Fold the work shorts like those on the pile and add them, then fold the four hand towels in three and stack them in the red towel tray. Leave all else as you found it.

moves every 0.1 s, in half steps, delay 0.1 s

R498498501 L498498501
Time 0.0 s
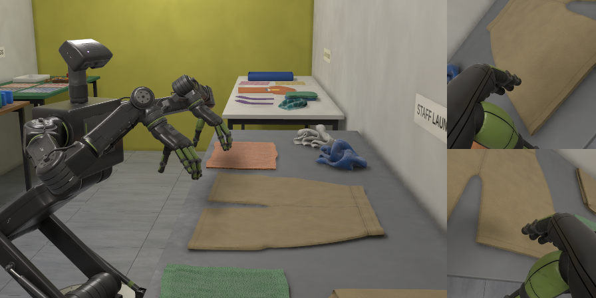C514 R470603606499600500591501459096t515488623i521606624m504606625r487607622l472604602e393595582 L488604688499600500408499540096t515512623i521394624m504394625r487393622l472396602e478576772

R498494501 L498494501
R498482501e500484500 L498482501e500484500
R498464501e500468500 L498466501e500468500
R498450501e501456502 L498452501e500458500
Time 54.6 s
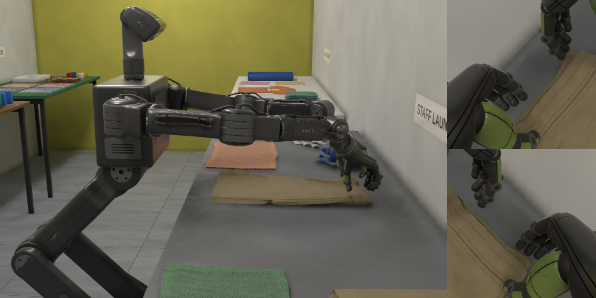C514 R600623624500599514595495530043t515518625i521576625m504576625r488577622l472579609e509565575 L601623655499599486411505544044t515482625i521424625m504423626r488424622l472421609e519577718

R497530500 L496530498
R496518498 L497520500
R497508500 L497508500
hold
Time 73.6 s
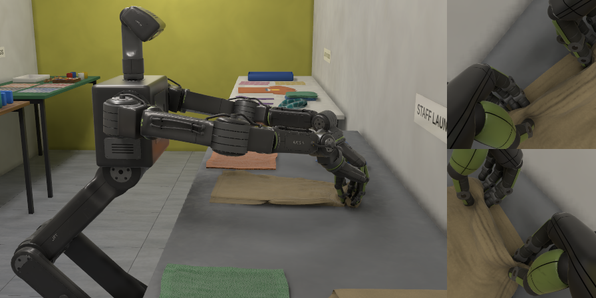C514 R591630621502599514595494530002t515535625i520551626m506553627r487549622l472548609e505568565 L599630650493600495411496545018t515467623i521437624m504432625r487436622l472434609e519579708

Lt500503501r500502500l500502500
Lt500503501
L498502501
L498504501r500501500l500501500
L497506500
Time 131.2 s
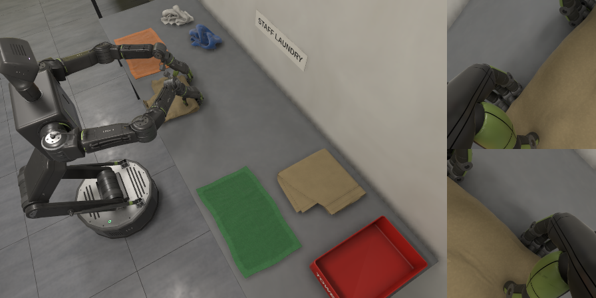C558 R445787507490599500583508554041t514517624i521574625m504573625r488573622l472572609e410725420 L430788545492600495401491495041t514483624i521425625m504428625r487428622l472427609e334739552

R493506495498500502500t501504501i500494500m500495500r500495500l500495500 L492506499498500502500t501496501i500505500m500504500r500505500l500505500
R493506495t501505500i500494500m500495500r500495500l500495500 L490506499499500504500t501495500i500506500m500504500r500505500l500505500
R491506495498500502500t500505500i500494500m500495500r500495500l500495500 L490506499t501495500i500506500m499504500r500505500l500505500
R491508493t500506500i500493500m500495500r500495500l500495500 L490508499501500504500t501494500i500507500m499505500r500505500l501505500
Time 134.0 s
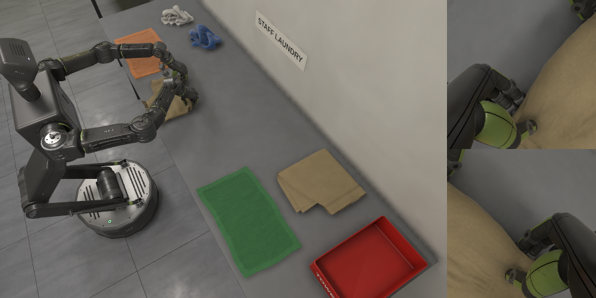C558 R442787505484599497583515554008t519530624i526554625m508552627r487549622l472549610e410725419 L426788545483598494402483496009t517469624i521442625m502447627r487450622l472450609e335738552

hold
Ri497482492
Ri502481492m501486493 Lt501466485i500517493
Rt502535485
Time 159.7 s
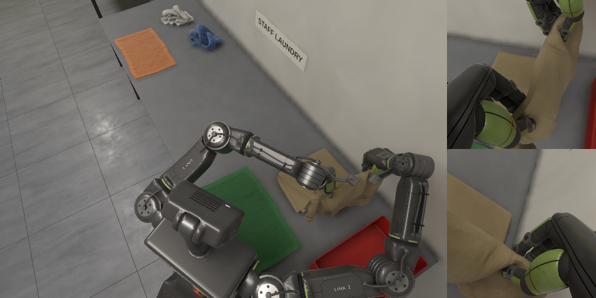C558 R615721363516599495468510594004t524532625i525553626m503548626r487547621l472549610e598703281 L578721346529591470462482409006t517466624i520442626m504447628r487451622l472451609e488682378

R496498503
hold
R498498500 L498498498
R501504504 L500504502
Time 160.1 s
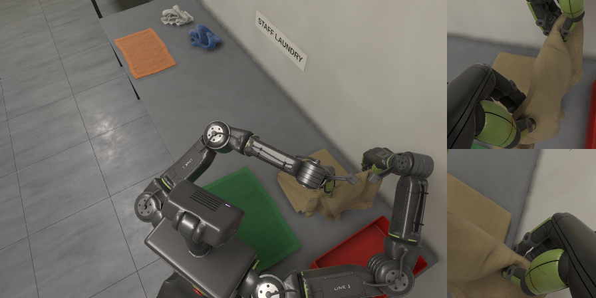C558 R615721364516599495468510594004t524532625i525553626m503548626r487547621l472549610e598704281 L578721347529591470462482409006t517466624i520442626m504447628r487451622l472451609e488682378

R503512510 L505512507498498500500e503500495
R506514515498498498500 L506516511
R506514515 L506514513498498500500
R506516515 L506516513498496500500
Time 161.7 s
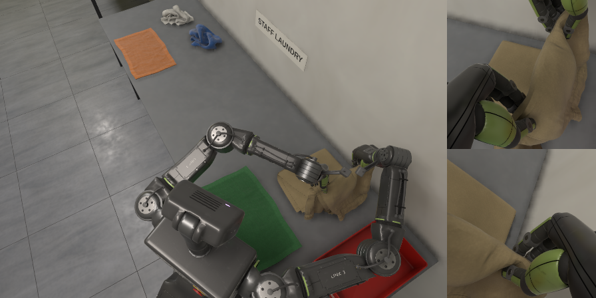C558 R618742379520598492464514592004t524532625i525553626m503548626r487547621l472549610e597710293 L581742360530590468471477407006t517466624i520442626m504447628r487451622l472451609e489693385

R485532524498500498500 L483532525
R488518516 L488518516
hold
R497496496
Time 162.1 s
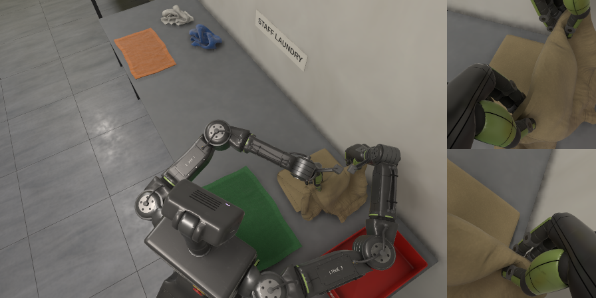C558 R615748384521597491465516592004t524532625i525553626m503548626r487547621l472549610e596713297 L579748365531589467472475407006t517466624i520442626m504447628r487451622l472451609e486696389

hold
hold
hold
R496498503 L496496503
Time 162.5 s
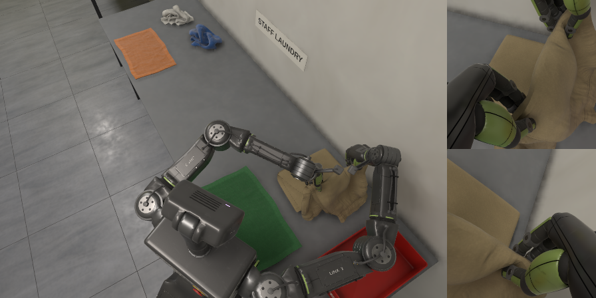C558 R615748383521597492465516592004t524532625i525553626m503548626r487547621l472549610e596713297 L579748364530589467472475407006t517466624i520442626m504447628r487451622l472451609e486696389

R494498503 L494496503
hold
R496496501
R498496500e498494502
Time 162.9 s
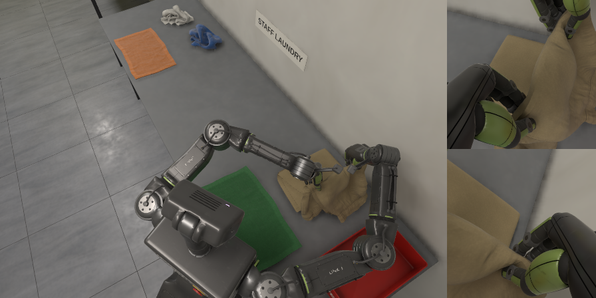C558 R615748384521597491465516592004t524532625i525553626m503548626r487547621l472549610e596713297 L579748365530589467472475407006t517466624i520442626m504447628r487451622l472451609e486696389

Re498494502
hold
hold
hold
hold
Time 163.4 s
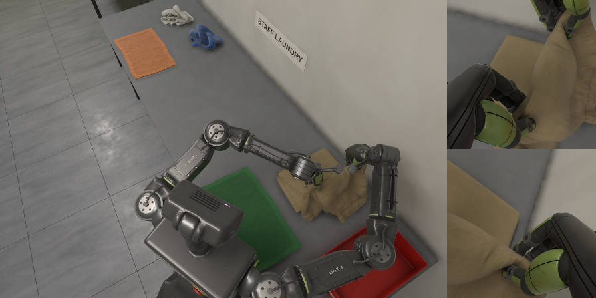C558 R615748384521597492465516592004t524532625i525553626m503548626r487547621l472549610e596712297 L579748365530589467472475407006t517466624i520442626m504447628r487451622l472451609e486696389

R491514511500498498500 L489512512498498500500e498526514
R485532524 L483528525498496500500e493546525
R482540533498498498500 L480538533498494500500
R482536531498498498500 L480536533498496500500
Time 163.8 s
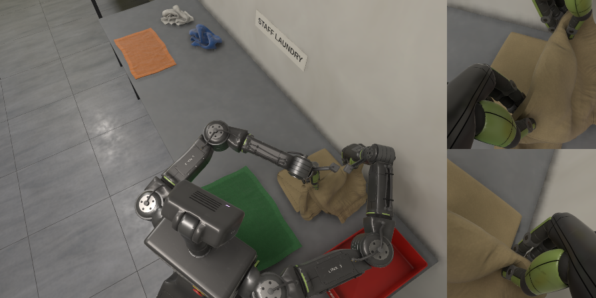C558 R613754388522597491464517592004t524532625i525553626m503548626r487547621l472549610e595715301 L576753369531589467475474407006t517466624i520442626m504447628r487451622l472451609e484703394

R480532529500498498500 L482534529498496500500
R482530527500498498500 L483532525498496500500
R484530527500498498500 L483532525496496501500
R485530524500498498500 L484530527
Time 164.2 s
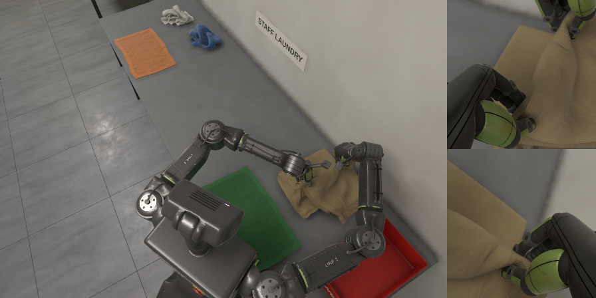C558 R610760394522597491463518591004t524532625i525553626m503548626r487547621l472549610e593717305 L573760374531589466477472407006t517466624i520442626m504447628r487451622l472451609e481706397

R485528524500498498500 L483528525498496500500
R483528525 L485526524498496500500
R485526522498500498500 L485526522498496500500
R487522520 L485524520498496500500
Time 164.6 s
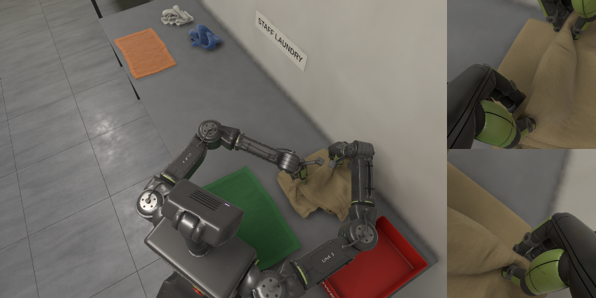C558 R607767399523597490462518591004t524532625i525553626m503548626r487547621l472549610e591720310 L571767380532588465479470407006t517466624i520442626m504447628r487450622l472451609e478711400

R486520518500498498500 L486520518
R486520518500498498500 L488520518498498500500
R488518518 L488518518498498500500
R490516516500500498500 L488516516498498500500e495504505
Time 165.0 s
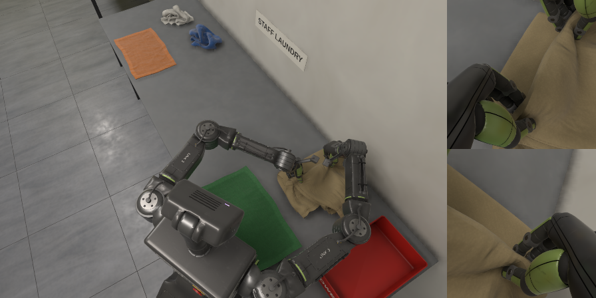C558 R605773404524596489461520590004t524532625i525553626m503548626r487547621l472549610e587723316 L568772385532588464481469407006t517466624i520442626m504447628r487450622l472451609e474715403

R488516514500498498500 L488516514
R490514514 L490514514500496500500
R490514514498500498500 L490514514
R491514511 L492512513498498500500
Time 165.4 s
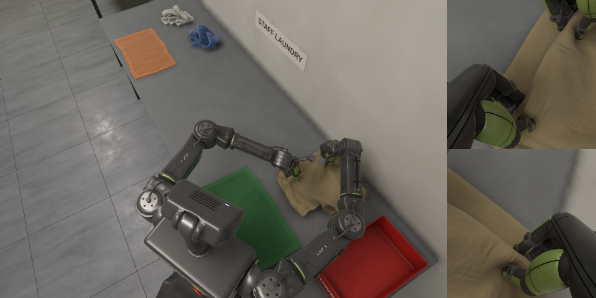C558 R603776407525596489461521590004t524532625i525553626m503548626r487547621l472549610e584724320 L566776388533588464483468407006t517466624i520442626m504447628r487450622l472451609e473716404

R493510507 L493508507
hold
hold
hold
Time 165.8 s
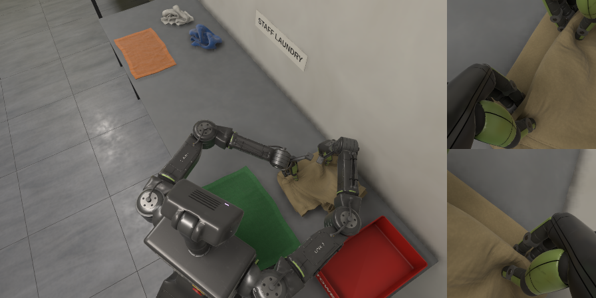C558 R602778408525596488461522590004t524532625i525553626m503548626r487547621l472549610e583725321 L566777389533587464483467407006t517466624i520442626m504447628r487450622l472451609e472717405

hold
hold
L500498498
hold
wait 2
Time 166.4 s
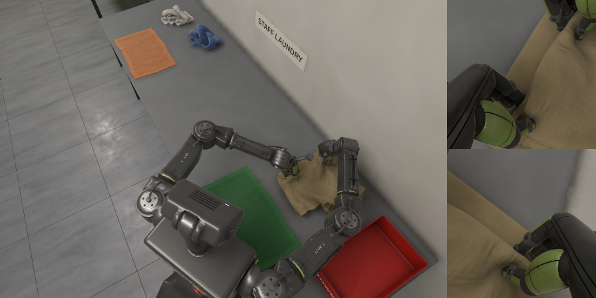C558 R602778408525596488461521590004t524532625i525553626m503548626r487547621l472549610e583725321 L566777389533587464483468407006t517466624i520442626m504447628r487450622l472451609e472717404

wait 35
R496496503 L496498503
R493496507 L493496507
R491496509 L491496509
R491496509 L493496509
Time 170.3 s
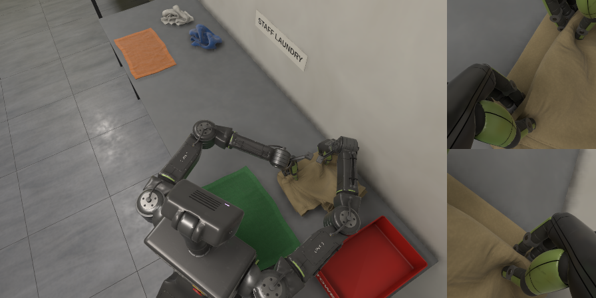C558 R602777409525596488461521590004t524532625i525553626m503548626r487547621l472549610e582724322 L565777390533587464484468407006t517466624i520442626m504447628r487450622l472451609e471717405

L495496505
hold
R498496500
hold
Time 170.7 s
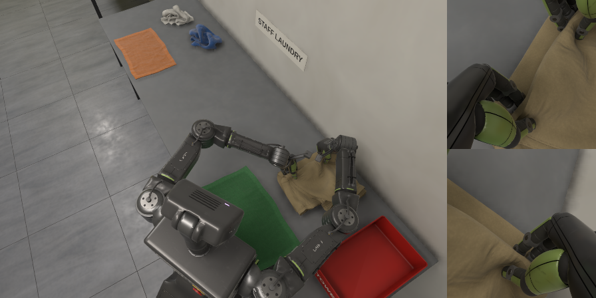C558 R602777410525596488461521590004t524532625i525553626m503548626r487547621l472549610e582724323 L565777391533587464483467407006t517466624i520442626m504447628r487450622l472451609e471717405

L498498500
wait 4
Rt495532487i495484493m502494496r500503501l499503500 Lt501472488i500514494m500512493r500499500l499498501
Rt493513495i497500498m500511500r499511502l497515502 Lt499491497i500499499m499494499r500492501l497487502
Rt491487500i498521501m500527501r499528502l498528501 Lt498515500i500484500m500477498r499474501l498474502
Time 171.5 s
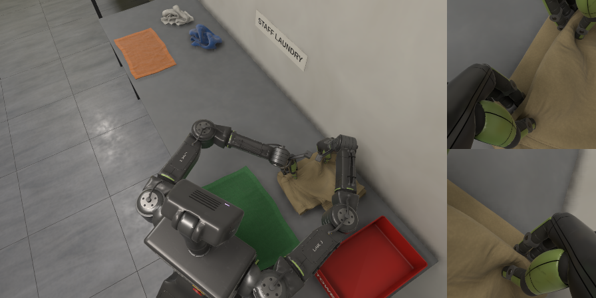C558 R601777410525596488461521590005t523533625i522555626m504551626r487551622l471553610e581724324 L565777391533587464483468407007t517465624i521441626m503445628r487447623l471447610e471717405

R498498498t492476500i500530500m500534501r500532501l500530500 Lt498525501i500479500m501470499r500473500l501468499
Rt494473500i498525498m501526498r501521499 Lt498527500i500477499m501476497r501479499
Rt498484499m501512498r501508498l501511498 Lt499516500m500489498r502491498
Rt500496499i499503499m500502498r501504498l502505499 Lt500504500i500495500r501494499l501496499
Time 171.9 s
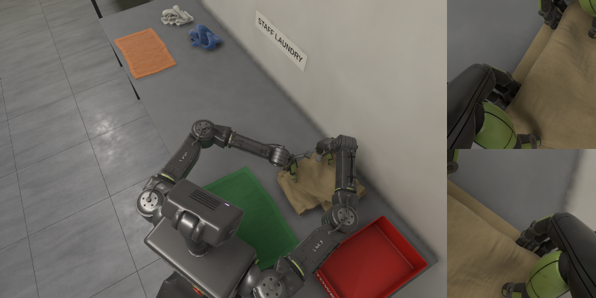C558 R601777411526596488461521590060t514509625i521583625m504584625r487580623l471582610e582724323 L565777391533587464484467407060t515491624i521416625m504416625r487421622l472416610e471717405

Rt501502500 Lt500499500i500501500m500501500
hold
Ri500499500
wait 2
R496498501
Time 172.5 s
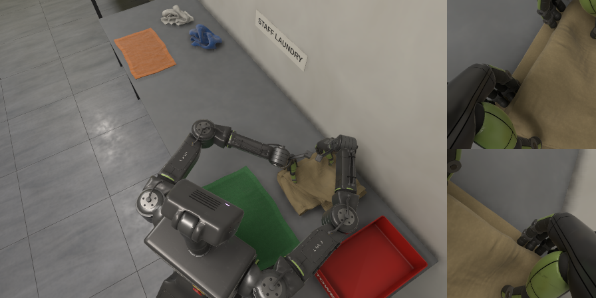C558 R601777410526596488461521590058t515511624i521583625m504583625r488583622l472585610e582724323 L565777391533587464484467407058t515490624i521417625m504417625r488417622l472415609e471717405

L496496503
R494496503 L495496505
R493494505 L495496505
R493494505 L495496505
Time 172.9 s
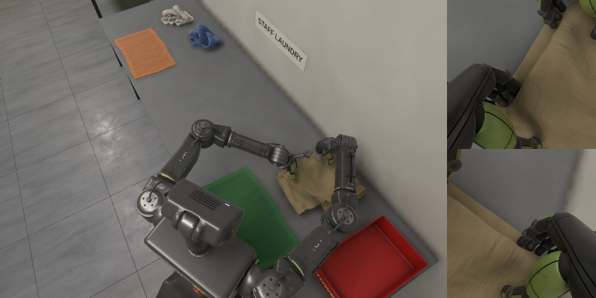C558 R601777411526596488461521590057t515511624i521583625m504583625r488583622l472585610e581724324 L564777392532587464483467407058t515490624i521417625m504417625r488417622l472415609e470716406

R494496503 L495494505
R496496503 L495494505
R495496505 L495496505
R495496505 L495496505
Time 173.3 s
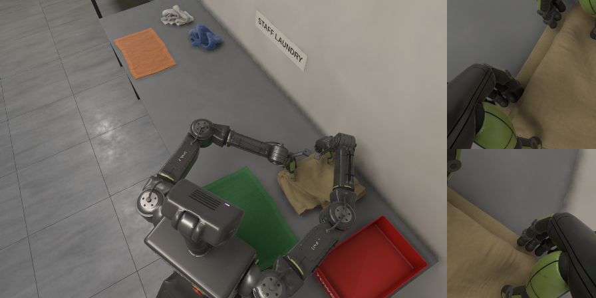C558 R601776412526596488461521590057t515511624i521583625m504583625r488583622l472585610e580724325 L564776393533587464484467407058t515490624i521417625m504417625r488417622l472415609e469716406

R494496503 L495496505
R494494503 L495496505
R494494503 L497496505
R494496503 L497496505
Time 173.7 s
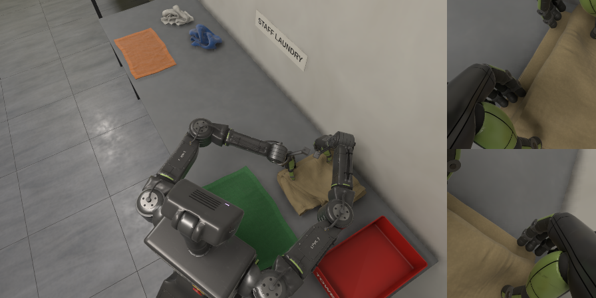C558 R600776414526596488461521590057t515511624i521583625m504583625r488583622l472585610e578723327 L563776394533587464483467407058t515490624i521417625m504417625r488417622l472415609e468716407

R494496503 L495496505
R495496505 L495496505
R495496505 L495496505
R491492505 L493492507
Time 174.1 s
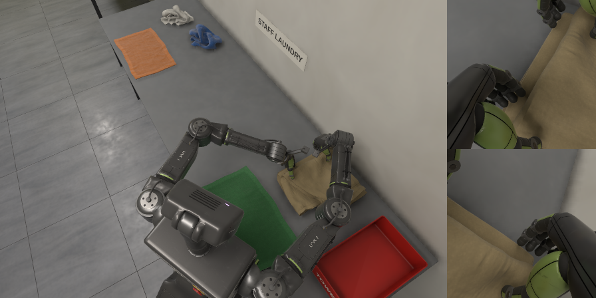C558 R599776415526596488461521590057t515511624i521583625m504583625r488583622l472585610e577723329 L562776396533587464483467407058t515490624i521417625m504417625r488417622l472415609e467716407

R487484508 L491486511
R484478512 L488480516
R480472513 L484476518
R477466509 L482470517
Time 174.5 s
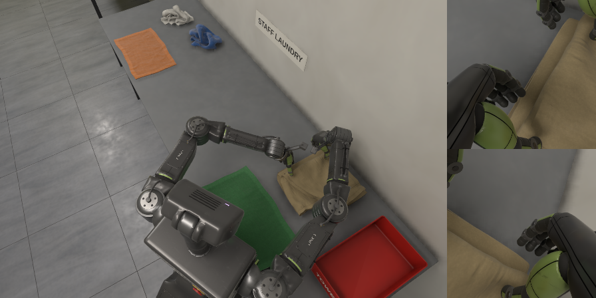C558 R596772418526596488461521590057t515511624i521583625m504583625r488583622l472585610e574721332 L560772399533587464483468407058t515490624i521417625m504417625r488417622l472415609e464715408

R476462501 L484464512
R475460495e505476495 L483460506e486474504
R477458491 L482458501
R474458487 L482458499
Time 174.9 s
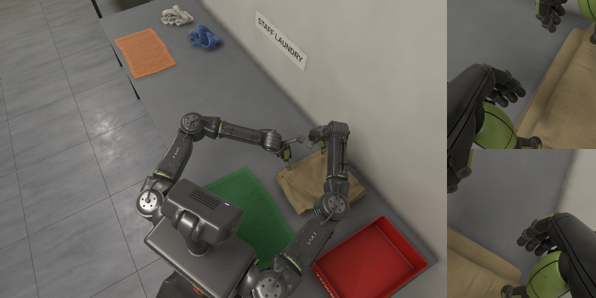C558 R591764418526596488461521590057t515511624i521583625m504583625r488583622l472585610e575716330 L557764401533587464483468407058t515490624i521417625m504417625r488417622l472415609e460709410

R474462487 L481462497
R476468489 L483466494
R480472489 L485470494
R486482490 L489480495
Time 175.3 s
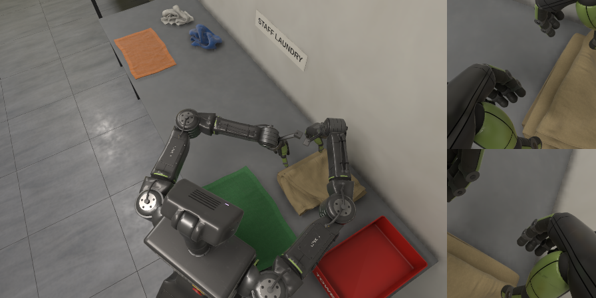C558 R587757416526596488461521590057t515511624i521583625m504583625r488583622l472585610e578713327 L553757400533587464484467407058t515490624i521417625m504417625r488417622l472415609e457706410

L495490497
R498496498
R498498498500498500500
hold
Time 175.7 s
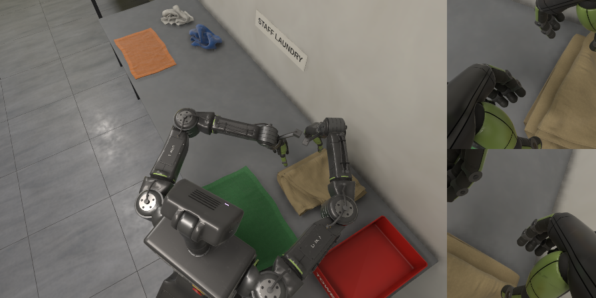C558 R586756416526596488461521590057t515511624i521583625m504583625r488583622l472585610e578713327 L553756400533587464484467407058t515490624i521417625m504417625r488417622l472415609e457706410

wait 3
R499498496
hold
R499496496
L498496498
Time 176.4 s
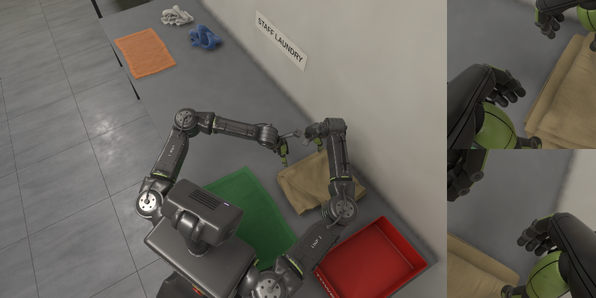C558 R586756415526596488461521589057t515511624i521583625m504583625r488583622l472585610e579713327 L553756400533587464484467407058t515490624i521417625m504417625r488417622l472415609e457706410

hold
Rt500506500i500494500m500494500r500494500l500495500 L498496500t500494500i500506500m500506500r500506500l500505500
R499498492t500512500i500488500m500488500r500488500l500489500 L495496507502504502500t500497500i500502500m500501500l500506500
R500496484500498502500t500507500i500492500m500492500r500493500l500494500 L492496513504508501500t501486499i500507500m500503500
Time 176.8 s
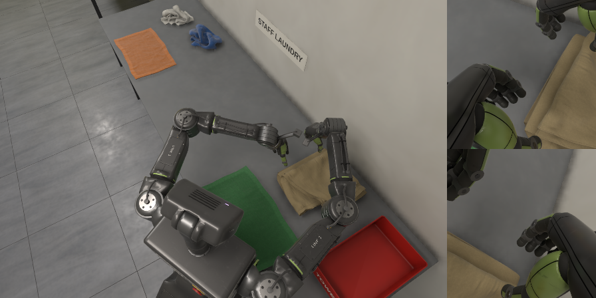C558 R586756415526596489460521589047t515516625i521578625m504578625r488578622l472580610e579713326 L552755401532588464483468407051t515486624i521420625m504420625r488421622l472419609e457705410

R501496480t500508499m500499500r500495500l500495500 L490494518504508501500t500496500m500505500r500506500l500504500
R499496480500498502500t500502500i500497500m500497500r500498500l500497500 L488494518505508503500t500496500m500505500r500505500l500504500
R499496478501498504500t500508499i500495500m500497500 L489494520505510503500t499498500i500504500m500505500r500505500l500504500
R499496478501498504500t501519496i500488498m500493499 L487494522505512503500i500504500m500505500l500504500
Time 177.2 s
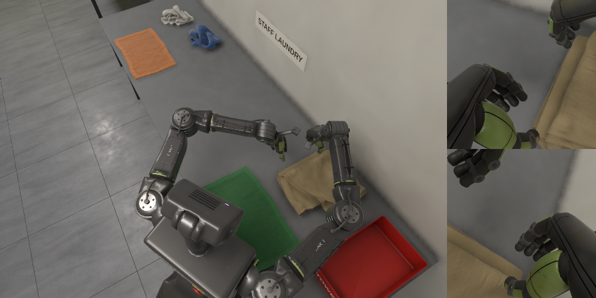C558 R586755411524596489459520589034t515522624i521571625m504573625r488572622l472574610e583713322 L550755405527589465477471407040t515480624i521425625m504425625r488427622l472424609e454705411

R500496474501498504500t500503500i500498500m500499500 L487494524506514503500t500499500i501500500m500501500
R500496472501496504500t500495501i500503500 L487494526506514503500t501487498i500506499m500504499
R500494468501496504500m500501501 L486492528506516503500t500499500i500502500m500502500
R498494468501496504500e517498475 L486492528508518503500t501492498i500505499m500504499
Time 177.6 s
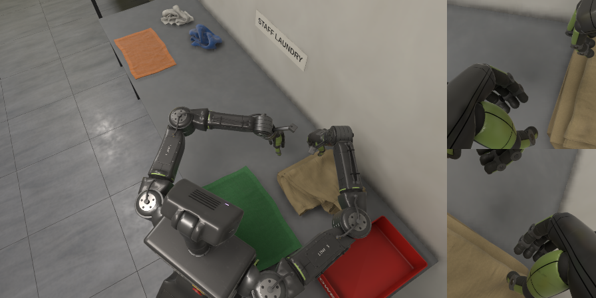C558 R586755405521597490456518588031t515525624i521570625m504571625r488572622l472574610e587714316 L547754411521592466467474409028t515472623i521430625m504429625r488428622l472427609e451706412

R497494464501496504500e518498471 L486494530509518505500t500505501i500499501m500500501e488494502
R497494462501494506500e518506471 L484494532509520505500t500504501m500499500
R496496460501494506500e518506469 L486492532511524505500
R496498458499494506500 L486494532511526507500
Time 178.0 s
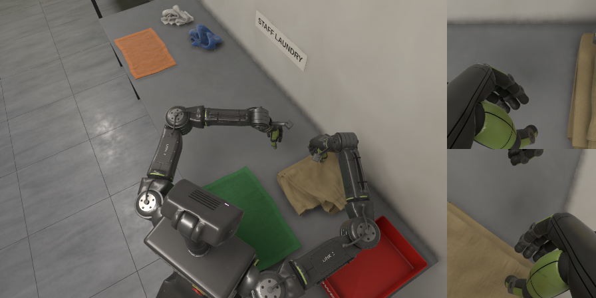C558 R586754397518598492452516586033t515523624i521571625m504571626r488572622l472574610e591715308 L544753419512595470454479414033t515477624i521429626m504429625r488428622l472427609e449705413

R494494456501494508500 L488492532511526507500
R490496457501494508500 L488494532513526506500
R488496457501494508500 L492496527513528506500
R484496460499492508500 L493496525513530506500
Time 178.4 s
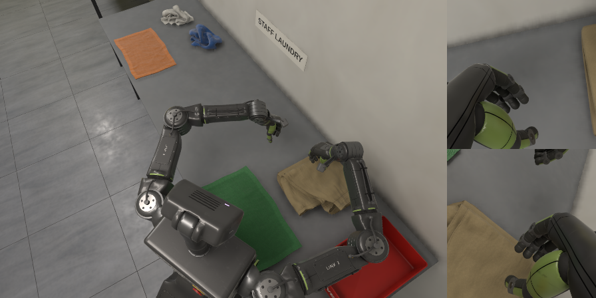C558 R584754388513599493447513584033t515523624i521571625m504571626r488572622l472574610e595717300 L542752426502597477438483423033t515477624i521429626m504429625r488428622l472427609e448706413

R481498462499492508500 L497496521515532508500
R479498465501492508500 L498496516515532508500
R476498469501492510500 L502498512513534508500e512494496
R472498474501492510500 L503498508513534508500e514496496
